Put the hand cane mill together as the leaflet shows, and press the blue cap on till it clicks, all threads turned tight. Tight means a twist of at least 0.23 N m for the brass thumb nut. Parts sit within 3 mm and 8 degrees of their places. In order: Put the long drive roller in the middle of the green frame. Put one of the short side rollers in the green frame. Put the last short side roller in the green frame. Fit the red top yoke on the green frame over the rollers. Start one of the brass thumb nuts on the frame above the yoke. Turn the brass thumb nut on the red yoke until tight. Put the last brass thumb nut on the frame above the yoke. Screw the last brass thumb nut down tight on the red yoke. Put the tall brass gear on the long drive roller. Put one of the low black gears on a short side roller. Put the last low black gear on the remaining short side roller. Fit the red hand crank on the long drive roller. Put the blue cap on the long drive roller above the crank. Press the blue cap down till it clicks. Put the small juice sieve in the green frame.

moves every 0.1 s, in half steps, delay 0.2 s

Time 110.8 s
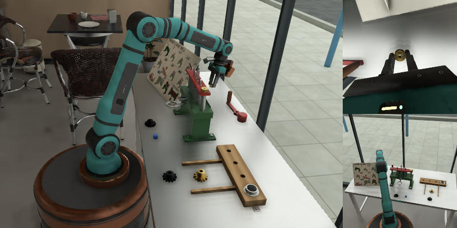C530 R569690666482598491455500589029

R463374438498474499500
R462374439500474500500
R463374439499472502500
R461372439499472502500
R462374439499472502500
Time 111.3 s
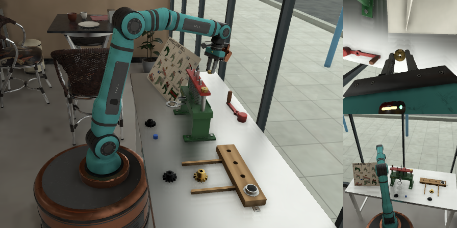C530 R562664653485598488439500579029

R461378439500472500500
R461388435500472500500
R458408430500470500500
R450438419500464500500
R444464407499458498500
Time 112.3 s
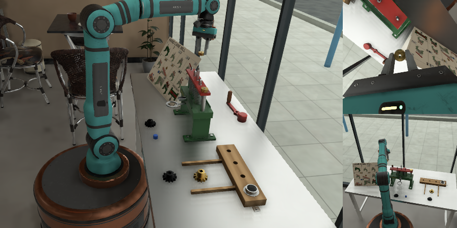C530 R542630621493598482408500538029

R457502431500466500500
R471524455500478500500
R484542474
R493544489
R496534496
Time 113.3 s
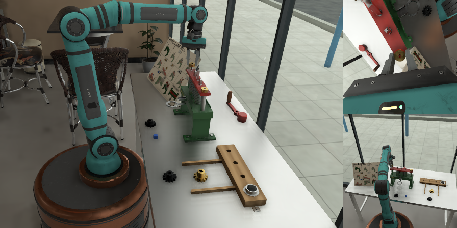C530 R531637603498598480400500509029

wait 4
R498498500
hold
hold
R496498500
R496500502498500502500
R496502502
R498506502
R498508500
R498510498
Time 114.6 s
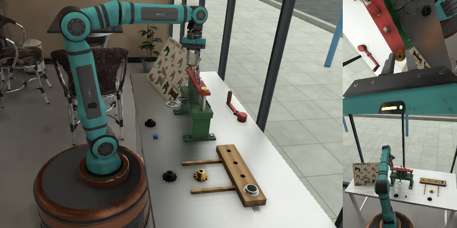C530 R531638603498598480400499509029

R498510498
R498510498
R498510500
R498510500
R498508500
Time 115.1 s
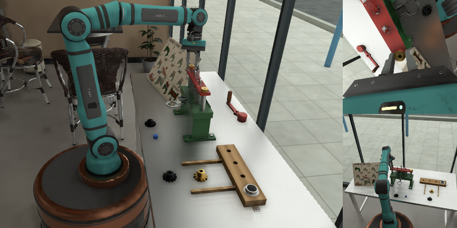C530 R531640603497598480400499509029

hold
hold
R498498500
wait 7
R498498500500500500510
hold
hold
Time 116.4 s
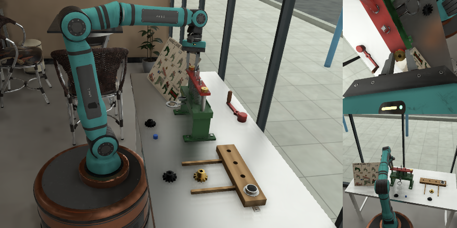C530 R531641603498598480400499509029

R498498498502500500500
R498500498506500499500
R498502500514500497500
R498502500520500496500
R496500500524500496500
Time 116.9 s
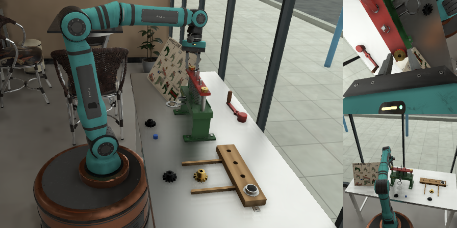C530 R531642603497598481400499509039

R498498500524500496500
R498498500520500498500
R498498500514500499500
R498498500508500499500
R498498500
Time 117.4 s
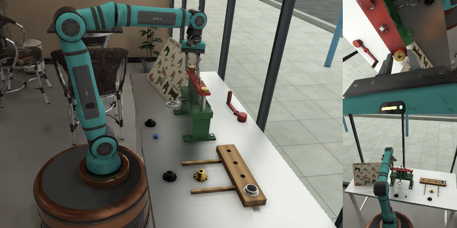C530 R531642603500600496400500509039

hold
R498498498500500500479
hold
R498498500
hold
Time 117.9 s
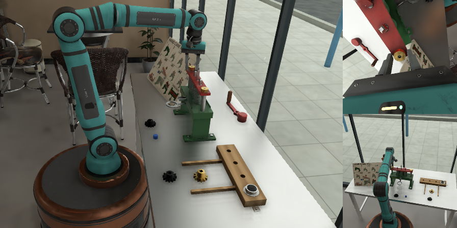C530 R531642603500600499400500509034

hold
hold
R498498500502546500500
R498498500502592500500
R498498500502628500500
R497498499500636500500
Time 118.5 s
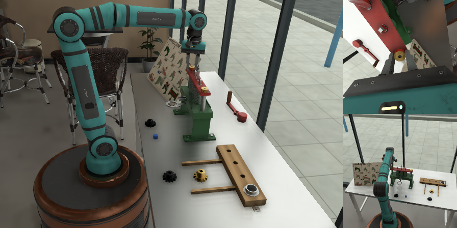C530 R531642603500600500402500521029

R497498499500636500500
R497498500500638500500
R497498500500638500500
R496498500501638498500
R496498501500638498500
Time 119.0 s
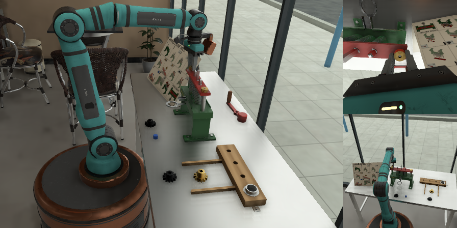C530 R531642603500600500465500594029

R496498500500638498500
R496498501500636500500
R496498501500636500500
R496498500500636500500
R496498501500638500500
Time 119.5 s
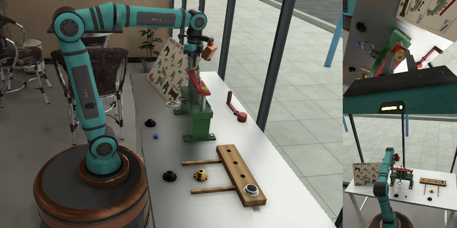C530 R531642603500600499562500579029

R497498501501638498500
R497498501501638498500
R498498502502638498500
R498498500502638500500
R498498500502638500500
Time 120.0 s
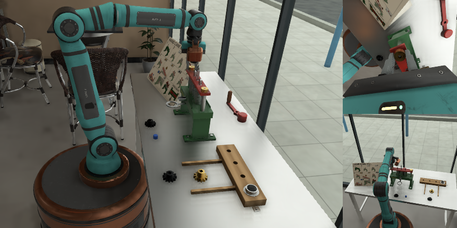C530 R531642603500600499599500489029

R498496501500630500500
R498496501500592500500
R497496500500540500510
R497496501500468500509
R497498501500410500500
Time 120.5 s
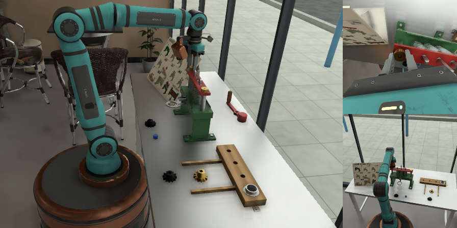C530 R531642603500600499554499416029

R497498501500374500500
R499498499500362500500
R499498498500360500500
R499498498500358500500
R498498500500358500500
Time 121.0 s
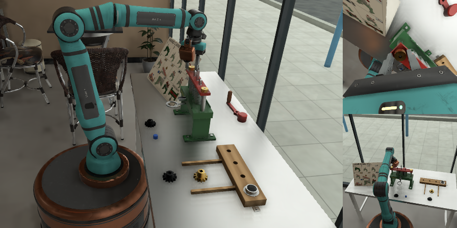C530 R531642603500600500595500470038

R498498500500360500500
R498498500500360500500
R498498499500360500500
R497498500500358500500
R497498500500360500500
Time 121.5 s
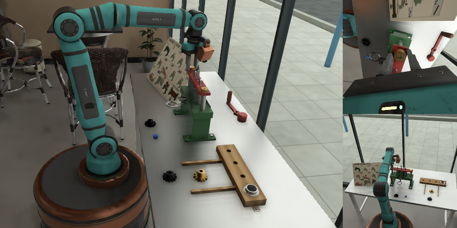C530 R531642603500600500574500567038

R497498499500360500500
R497498499500360500500
R498498498500360500500
R498498500500358500500
R498498499500360500500
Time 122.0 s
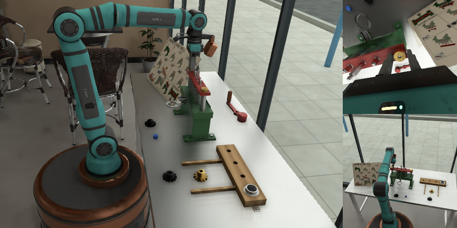C530 R531642603500600499479501598038

R498498499500360500500
R499498499501360501500
R499498498501358502500
R500498500501358502500
R498498500500360500500
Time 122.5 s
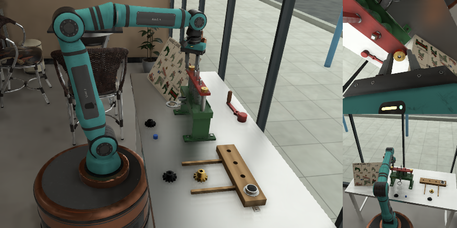C530 R531642603500600500405500531038

R498498500500360500500
R498498500500360500500
R498498499500360500500
R498498499500360500500
R497498500500360500500
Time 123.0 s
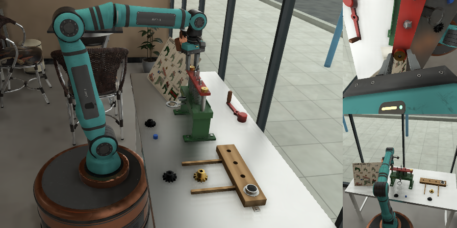C530 R531642603500600500425500433038

R497498499498366501500
R498498501498406501500
R498500500498450500500
hold
hold
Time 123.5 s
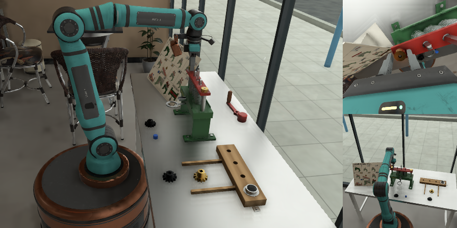C530 R531642603500600500507500400038

R498498498
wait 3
R498498500500546500480
R498498500500592500500
R498498500502630498500
R498498500502640498500
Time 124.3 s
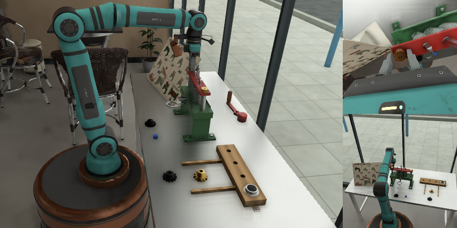C530 R531642603500600499506499400030

R498498501502642499500
R499498498500642500500
R499498499500640500500
R498498499501640498500
R498498499501640498500
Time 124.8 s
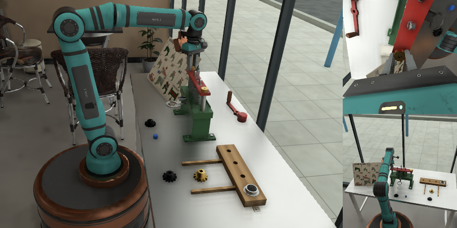C530 R531642603500600500419500441027

R498496500500642498500
R498496498500642500500
R498496498500640500500
R497496499499640498500
R496496498499640498500
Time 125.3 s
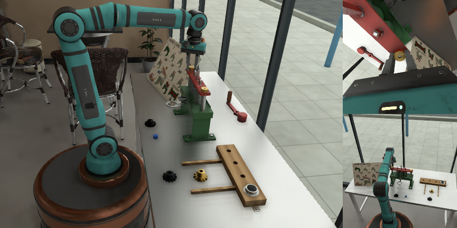C530 R531643603500600500409500541027

R496496499500640500500
R496496500500640500500
R496496501500640500500
R496496500500642500500
R496496500500642500500
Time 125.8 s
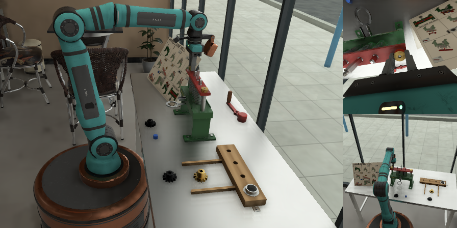C530 R531643603500600500488500599027

R496496501500642500500
R496496500500640500500
R496496501500640500500
R496496502500640500500
R497496503500640500500
